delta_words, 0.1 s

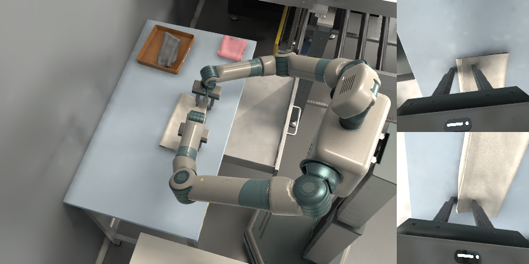R -40 1742 1083, -12 99 4, -96 -13 26, 54. L -99 1742 864, -13 99 4, -96 -13 26, 55. Base. Camera 2609, -3 88 47, 100 4 0

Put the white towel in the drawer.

R down 2 tipaway 0 close 40 L down 2 away 1 tipaway 0 close 40 B500500500
